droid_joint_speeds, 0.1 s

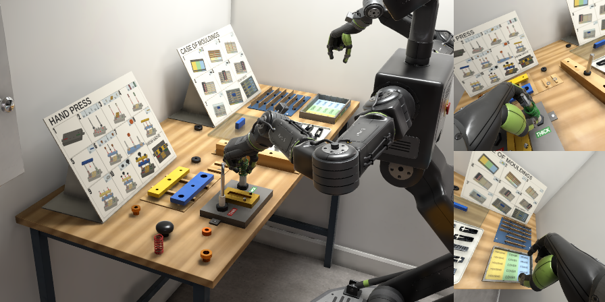R joints 117 98 -84 129 80 -93 48, 342 -420 232, 0 1 -100, 94 -34 0, 27, tips 15 18 125, 15 75 126, 7 44 74, -10 40 66, -21 39 60. L joints 64 88 -72 135 60 -48 64, 396 261 86, 4 -31 -95, -100 -1 -3, 18, tips 16 -30 124, 23 -65 125, 6 -61 125, -10 -43 56, -22 -42 51. Torso joints 340. Base. Camera -184 1580 828, 39 -81 -43, -90 -44 2

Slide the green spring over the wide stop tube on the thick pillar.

[0.00, 0.00, 0.00, 0.00, 0.00, 0.00, 0.00, 0.72, 0.000, 0.000, 0.000, 0.000, 0.000, 0.000, 0.000, 0.000, 0.000, 0.000, 0.000, 0.000, 0.000, 0.000, 0.000, 0.00, -0.02, 0.00, -0.04, 0.02, 0.00, -0.03, 0.97, 0.000, 0.000, 0.000, 0.000, 0.000, 0.000, 0.000, 0.000, 0.000, 0.000, 0.000, 0.000, 0.000, 0.000, 0.000, 0.000, 0.000, 0.000, 0.00]
